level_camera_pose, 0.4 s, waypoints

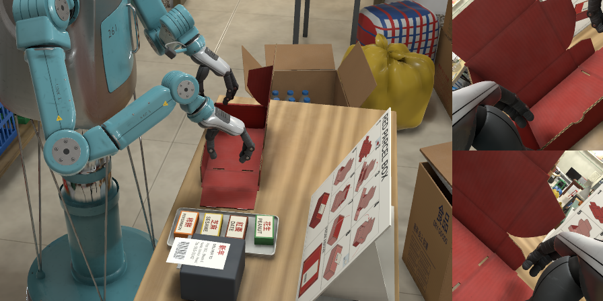R 3 923 1373, 0 100 8, 100 1 -4, 52, tips 15 14 125, 21 80 125, 4 81 125. L -32 907 1615, -5 100 -7, -99 -4 13, 46, tips 15 -16 125, 21 -77 125, 4 -77 125. Base. Camera 1020, 0 55 83, 100 0 0
R501731593500600508600501496052t500500500i500500500m500500500 L492727654495600493401496513046t500500500i500500500m500500500 B500500500

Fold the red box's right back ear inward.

R506738589502592540600500495052 L493742653491600501402491515046i500501500m500501500
